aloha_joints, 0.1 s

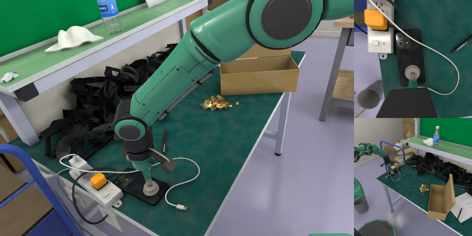R joints -25 76 14 42 -12 44 33, 615 218 5, 14 -9 -99, 0 -100 9, 40. Torso joints 772. Camera 254 502 544, 51 -64 -57, -83 -55 -13
[-0.438, 1.327, 0.236, 0.735, -0.208, 0.765, 0.581, 1.00, 0.772]

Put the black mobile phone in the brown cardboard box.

[-0.437, 1.340, 0.231, 0.725, -0.209, 0.765, 0.579, 0.00, 0.772]
